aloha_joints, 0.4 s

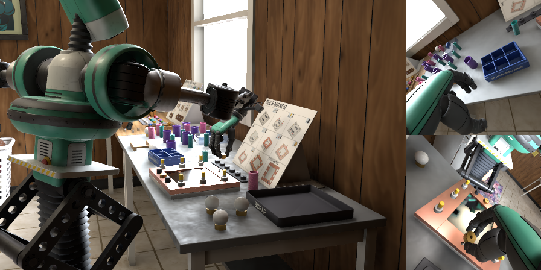R joints 84 16 -75 46 102 -113 -128, 528 -120 864, -2 2 -100, -95 31 2, 16, tips 15 31 124, 24 62 126, 6 61 125, -10 42 56, -22 42 51. L joints 96 99 -94 126 73 -49 23, 441 358 915, 1 0 -100, -98 17 -1, 61, tips 15 -9 125, 24 -85 125, 6 -84 125, -10 -41 66, -21 -39 60. Torso joints 226. Base. Camera -628 -1108 1222, 72 67 -19, 68 -73 -1
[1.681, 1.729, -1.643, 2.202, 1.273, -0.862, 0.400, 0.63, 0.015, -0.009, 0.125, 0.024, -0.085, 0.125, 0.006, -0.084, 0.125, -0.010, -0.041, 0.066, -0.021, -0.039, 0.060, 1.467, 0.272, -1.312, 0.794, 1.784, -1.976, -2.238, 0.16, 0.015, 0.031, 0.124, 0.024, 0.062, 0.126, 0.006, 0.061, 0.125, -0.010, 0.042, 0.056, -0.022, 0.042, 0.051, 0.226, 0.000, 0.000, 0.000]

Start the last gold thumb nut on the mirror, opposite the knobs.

[1.682, 1.731, -1.643, 2.203, 1.275, -0.862, 0.399, 0.63, 0.015, -0.009, 0.125, 0.024, -0.085, 0.125, 0.006, -0.085, 0.126, -0.010, -0.041, 0.066, -0.021, -0.039, 0.060, 1.510, 0.183, -1.439, 0.723, 1.805, -1.986, -2.393, 0.01, 0.017, 0.052, 0.117, 0.022, 0.051, 0.122, 0.005, 0.052, 0.121, -0.011, 0.043, 0.056, -0.021, 0.042, 0.051, 0.225, 0.000, 0.000, 0.000]
